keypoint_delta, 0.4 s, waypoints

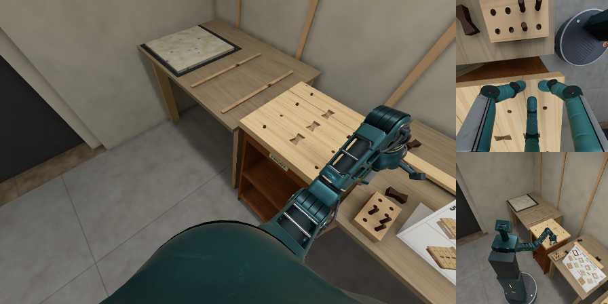R 414 540 297, -1 100 -2, -100 -1 -7, 26, tips 0 -21 153, 18 11 153, -18 10 152. Base. Camera 698, 0 82 58, 100 0 0

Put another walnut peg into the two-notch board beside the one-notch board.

R561517431502500496502501512t500500500i500500500m499501500 B500500500
